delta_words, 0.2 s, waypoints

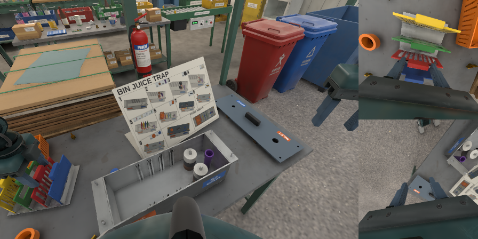R 340 256 258, 0 100 0, -98 0 20, 56. L -433 471 254, 0 100 0, -19 0 98, 64. Base. Camera 572, 0 69 72, 100 0 0

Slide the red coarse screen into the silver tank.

L right 0 close 23 B500500500
